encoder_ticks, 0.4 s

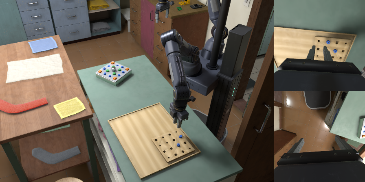R joints -33 32 5 75 -19 86 41, 445 -1 309, 0 0 -100, 0 100 0, 110. L joints 99 30 -35 80 34 62 -72, -174 634 94, 1 0 -100, -93 36 -1, 27. Torso joints 562. Base. Camera -691 1522 1157, 52 -57 -64, -74 -67 -1
1674,2413,2108,2903,1837,3024,2516,110,3171,2393,1650,2963,2433,2749,1229,27,562,0,0,2048

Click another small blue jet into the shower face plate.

1674,2413,2108,2904,1837,3024,2516,110,3240,2475,1673,2897,2473,2742,1186,27,562,0,0,2048
